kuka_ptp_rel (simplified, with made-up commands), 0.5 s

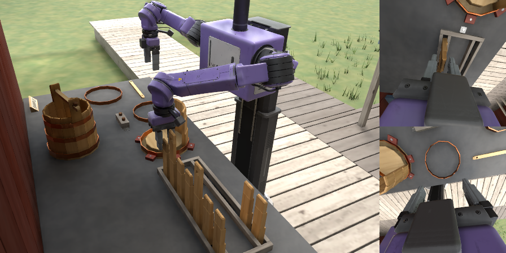R joints 136 77 67 138 -25 -121 111, 330 -250 1053, 0 0 -100, -16 -99 0, 94. L joints 117 41 58 94 -43 -91 -27, 537 206 957, -1 0 -100, -99 16 1, 30. Torso joints 730. Base. Camera 1002 1007 1595, -49 -70 -52, -82 57 1

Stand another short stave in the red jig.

R: PTP_REL {A1 0.03, A2 0.06, A3 0.00, A4 0.05, A5 0.02, A6 -0.03, A7 0.02}
L: PTP_REL {A1 0.96, A2 -0.14, A3 0.05, A4 -0.06, A5 1.13, A6 -0.93, A7 0.28}
L: GRIP(0.0)
